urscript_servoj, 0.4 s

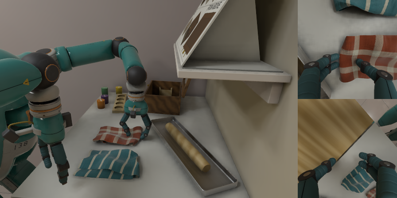R joints 112 82 -65 132 107 -92 -61, 379 -196 934, 1 0 -100, -76 66 0, 56, tips 0 -37 145, 12 36 147, -12 35 146. L joints 117 64 -88 108 98 -77 70, 489 143 840, -1 -2 -100, -100 -3 1, 40, tips 0 29 145, 12 -28 147, -12 -29 146. Torso joints 379. Base. Camera 648 -545 1269, -15 92 -37, 99 17 2
servoj([1.9549, 1.4283, -1.1313, 2.3118, 1.8664, -1.6024, -1.0704]) # right
rq_move(142) # right
set_thumb([0.000, -0.037, 0.145]) # right
set_index([0.012, 0.036, 0.147]) # right
set_middle([-0.012, 0.035, 0.146]) # right
servoj([2.0412, 1.1172, -1.5445, 1.8837, 1.7127, -1.3433, 1.2143]) # left
rq_move(173) # left
set_thumb([0.000, 0.029, 0.145]) # left
set_index([0.012, -0.028, 0.147]) # left
set_middle([-0.012, -0.029, 0.146]) # left
set_torso([0.379])
set_base([0.000, 0.000, 0.0000])

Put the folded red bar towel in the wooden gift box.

servoj([1.9546, 1.4277, -1.1316, 2.3106, 1.8660, -1.6024, -1.0712]) # right
rq_move(141) # right
set_index([0.012, 0.037, 0.147]) # right
set_middle([-0.012, 0.036, 0.146]) # right
servoj([2.0329, 1.1168, -1.5470, 1.8868, 1.7032, -1.3359, 1.2179]) # left
rq_move(200) # left
set_thumb([0.000, 0.022, 0.145]) # left
set_index([0.012, -0.019, 0.147]) # left
set_middle([-0.012, -0.023, 0.146]) # left
